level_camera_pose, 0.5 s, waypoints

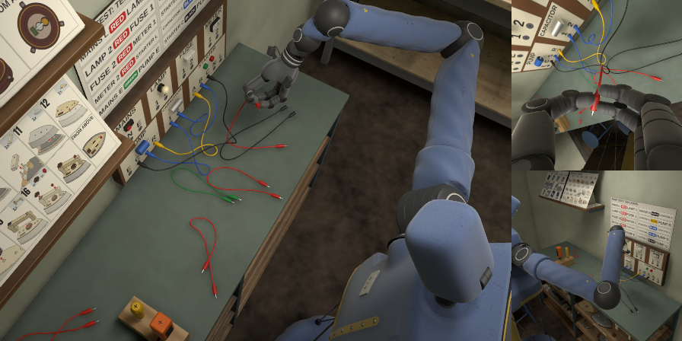R 90 1194 889, -45 87 -18, 82 49 31, 3, tips 0 -14 159, 15 11 160, -15 11 160. Base. Camera 1489, 6 87 48, 100 -7 0
R523798472455587482582549531003t500500500i500500500m500500500 B500500500

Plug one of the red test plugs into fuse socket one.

R519771474447581476584549479000t500507496i500494497m500494497
